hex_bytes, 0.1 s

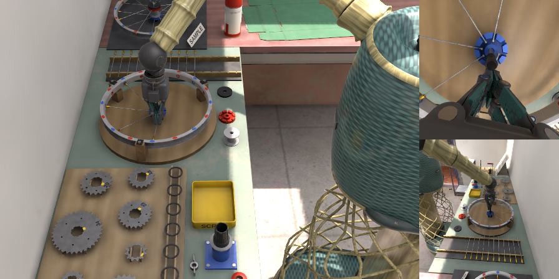R -172 1056 1134, 0 100 -8, 100 0 -7, 1. Base. Camera 1130, 0 72 70, 100 0 0

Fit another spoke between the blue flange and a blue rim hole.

7E28018058187E17E0FFF800800800
